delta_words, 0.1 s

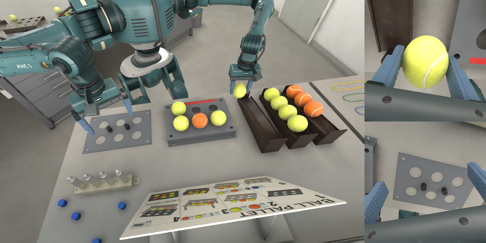R -232 387 316, 0 100 0, -82 0 -57, 110. L 221 521 570, 0 100 -1, -100 0 1, 56. Base. Camera 626, -4 79 62, 100 6 0

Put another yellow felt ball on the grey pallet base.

R right 0 L left 49 near 10 cw 9 close 1 B500500500
